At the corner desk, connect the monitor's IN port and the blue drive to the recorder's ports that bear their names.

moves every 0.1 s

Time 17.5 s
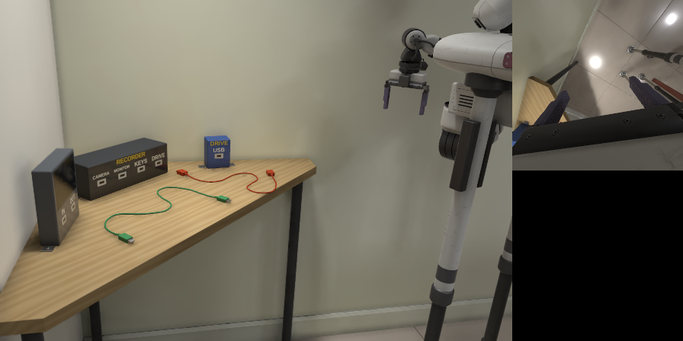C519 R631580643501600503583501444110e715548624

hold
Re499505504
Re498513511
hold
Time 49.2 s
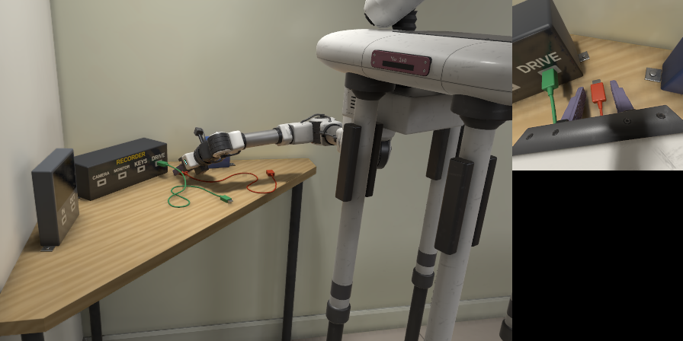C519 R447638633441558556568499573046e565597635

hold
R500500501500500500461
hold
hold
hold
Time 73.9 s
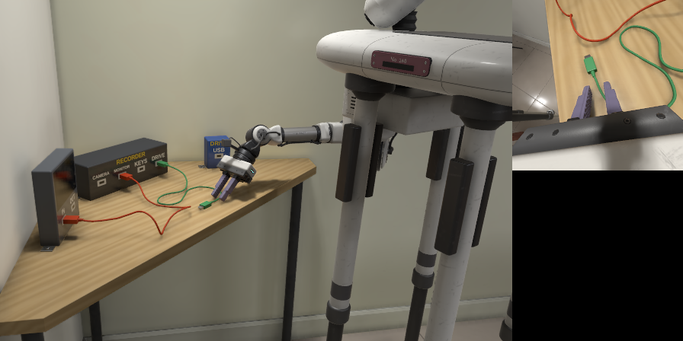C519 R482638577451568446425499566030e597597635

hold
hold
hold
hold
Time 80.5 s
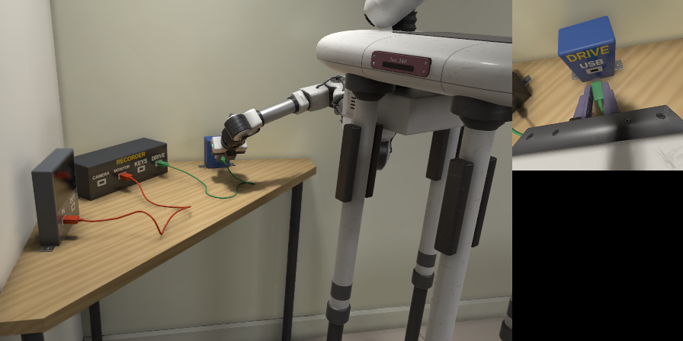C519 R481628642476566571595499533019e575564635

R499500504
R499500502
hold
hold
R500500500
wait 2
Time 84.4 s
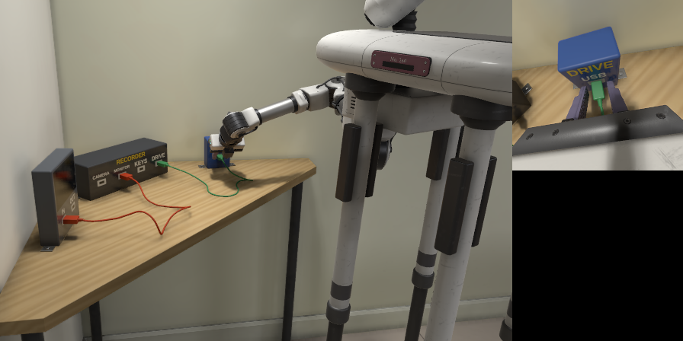C519 R479627648476567571595500532035e575564635

R505480486
R508473479
R509467473
R510466470500500499500e502476492
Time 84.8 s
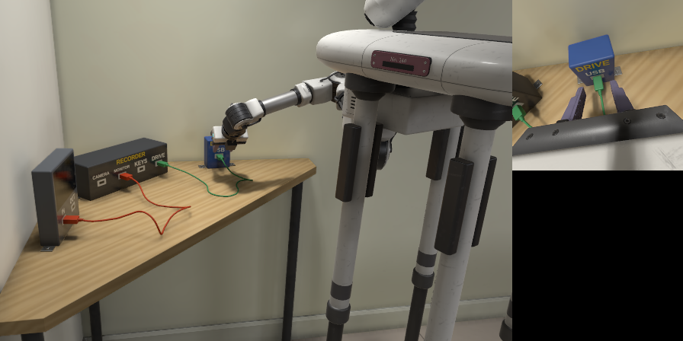C519 R482617640476567571595500532046e577559634

R510467470
R509470473e500489496
R507478480e500502501
R505487488e499508503
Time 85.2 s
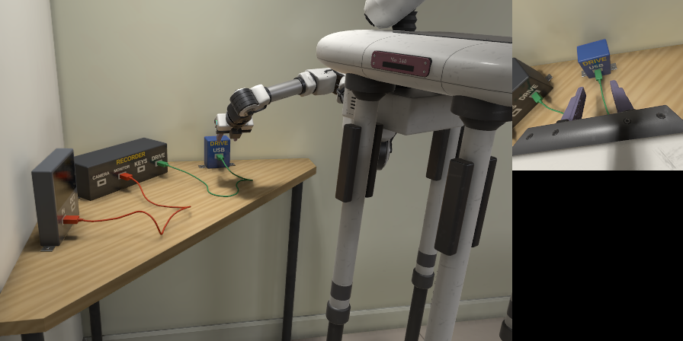C519 R485605630476567571595500532046e578554632

R502494494e499505502
hold
hold
hold
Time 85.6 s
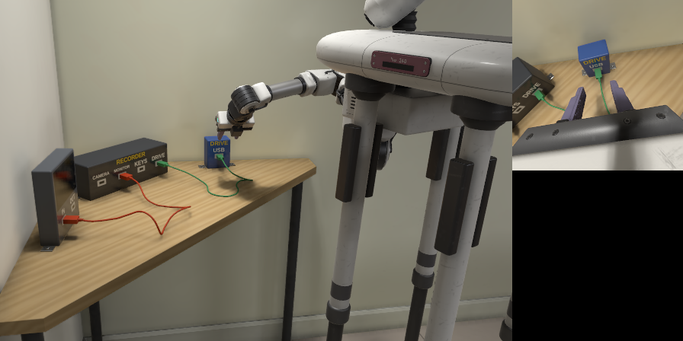C519 R486604628476567571595499532046e577555632

hold
hold
hold
hold
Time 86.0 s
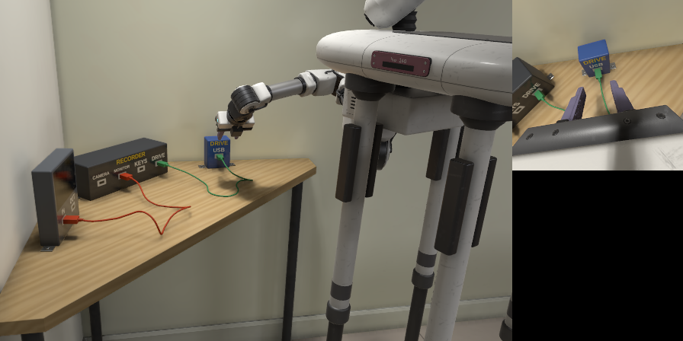C519 R486604628476567571595499532046e577555632

hold
hold
hold
hold
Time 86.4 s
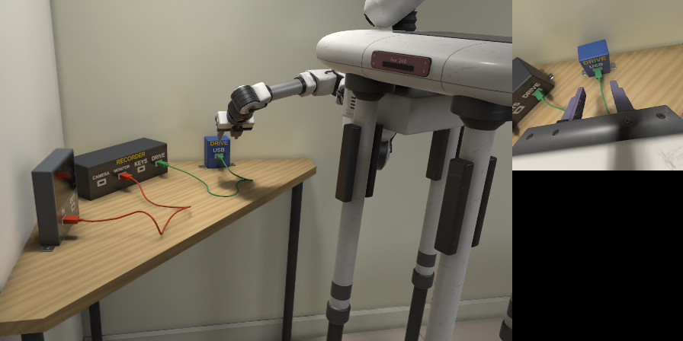C519 R486604628476567571595499532046e577555632

done
